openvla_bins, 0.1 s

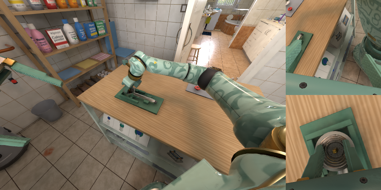R -85 -39 569, -35 47 81, 57 -58 58, 34. L -205 27 189, 80 38 47, -23 91 -34, 110. Base. Camera 433, 0 -70 -71

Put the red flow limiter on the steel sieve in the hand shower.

128 125 125 128 128 128 79 128 128 128 128 128 128 255 128 128 128
